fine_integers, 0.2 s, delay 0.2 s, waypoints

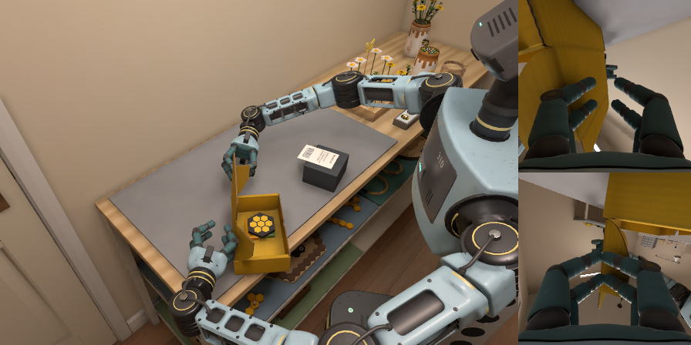R 571 -99 142, 3 98 -17, -98 0 -19, 0, tips 18 -10 126, 19 3 124, -19 5 125, -19 -6 126. L 570 106 145, 3 -98 -17, 98 0 19, 23, tips 18 20 130, 19 -19 130, -19 -19 130, -19 18 130. Base. Camera 381 615 846, 13 -72 -69, -98 -18 0
57143,-9902,14199,-14057,12026,9677,0,1838,-1003,12620,1857,344,12370,-1857,487,12484,-1857,-645,12563,57045,10603,14550,14106,11967,-9655,2316,1845,2021,12985,1857,-1914,13007,-1857,-1856,12975,-1857,1790,12957,0,0,0

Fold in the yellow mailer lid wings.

55091,-7948,13037,-15077,9108,6557,1716,1838,-1726,13107,1857,1542,13074,-1857,1627,13091,-1857,-1645,13063,54147,10584,13443,15126,9003,-6519,2873,1845,2221,13085,1857,-2214,13107,-1857,-2436,13130,-1857,2290,13057,12,-24,2
